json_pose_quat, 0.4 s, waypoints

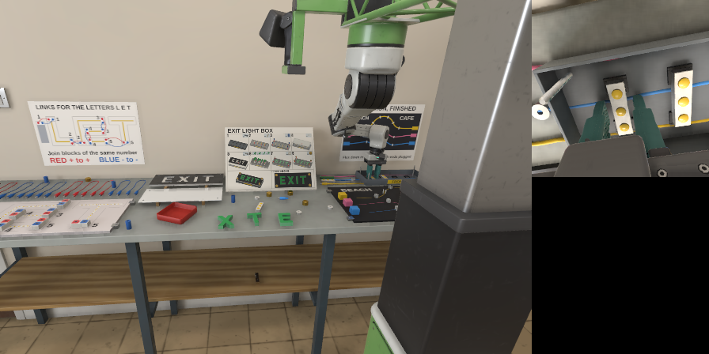R 841 -333 24, 0 0 -100, -1 -100 0, 30. Base. Camera -452 376 537, 93 -12 -36, -12 -99 2
{"arm": {"position": [0.841, -0.333, 0.024], "rotation": [0.001, 1.000, -0.004, 0.002], "gripper": 0.030}, "base": [0.000, 0.000, 0.000]}

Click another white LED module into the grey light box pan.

{"arm": {"position": [0.840, -0.327, 0.084]}}
